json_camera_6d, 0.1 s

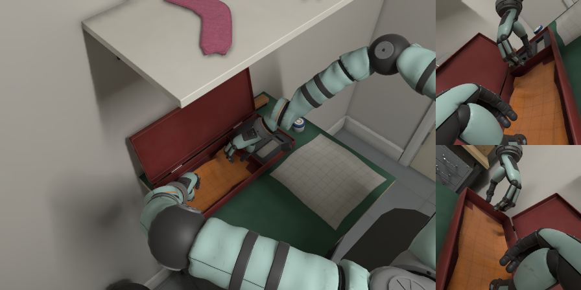R 58 41 1065, -18 65 73, -97 2 -25, 20, tips 13 23 105, 17 56 105, 3 56 105. L -67 131 997, 10 45 89, -25 88 -41, 20, tips 12 -23 104, 18 -56 105, 3 -56 106. Base. Camera 919, -4 -64 -77
{"right": {"position": [0.058, 0.041, 1.065], "rotation": [0.177, 0.756, -0.631, -0.967, 0.016, -0.252], "gripper": 0.020, "thumb": [0.013, 0.023, 0.105], "index": [0.017, 0.056, 0.105], "middle": [0.003, 0.056, 0.105]}, "left": {"position": [-0.067, 0.131, 0.997], "rotation": [0.963, 0.182, -0.200, -0.251, 0.876, -0.413], "gripper": 0.020, "thumb": [0.012, -0.023, 0.104], "index": [0.018, -0.056, 0.105], "middle": [0.003, -0.056, 0.106]}, "base": [0.000, 0.000, 0.000]}

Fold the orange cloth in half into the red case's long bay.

{"right": {"position": [0.066, 0.060, 1.076], "rotation": [0.177, 0.755, -0.631, -0.967, 0.016, -0.252], "gripper": 0.020, "thumb": [0.013, 0.023, 0.105], "index": [0.018, 0.056, 0.105], "middle": [0.003, 0.056, 0.106]}, "left": {"position": [-0.059, 0.150, 1.008], "rotation": [0.963, 0.182, -0.200, -0.251, 0.876, -0.412], "gripper": 0.020, "thumb": [0.012, -0.023, 0.104], "index": [0.018, -0.055, 0.105], "middle": [0.003, -0.056, 0.106]}, "base": [0.000, 0.000, 0.000]}
